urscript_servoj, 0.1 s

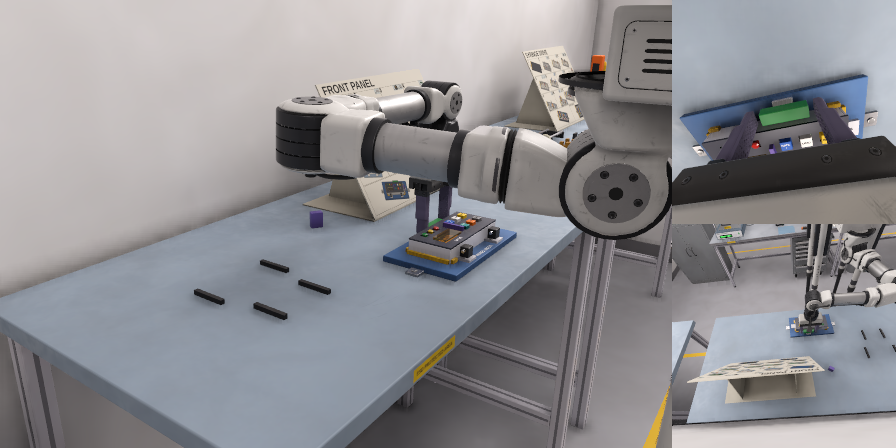R joints -17 93 89 111 87 90 86, 599 -293 37, 0 0 -100, -2 -100 0, 71. Torso joints 611. Base. Camera 101 680 416, 56 -76 -34, -80 -60 0
servoj([-0.2906, 1.6190, 1.5547, 1.9453, 1.5180, 1.5651, 1.5016])
rq_move(91)
set_torso([0.611])
set_base([0.000, 0.000, 0.0000])

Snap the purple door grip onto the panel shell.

servoj([-0.2910, 1.6279, 1.5425, 1.9448, 1.5055, 1.5727, 1.5020])
set_base([0.000, 0.000, -0.0001])
